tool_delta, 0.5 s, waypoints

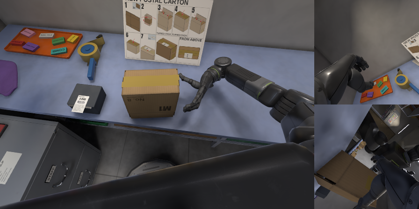R 90 502 343, -100 0 -4, 4 0 -100, 96, tips 15 -36 106, 21 130 107, 4 130 108, -13 131 104, -31 125 83. L -462 226 428, 2 82 57, -4 57 -82, 44, tips 15 -17 124, 21 -76 125, 4 -76 126, -12 -77 121, -28 -79 109. Base. Head -12 60. Camera 1429, 0 87 49, 100 0 0

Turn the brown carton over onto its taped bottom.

R503500524500500500500t501500500i501501500m500500500l500500500 L500500500t500500500r500499500 B500500501 E501500
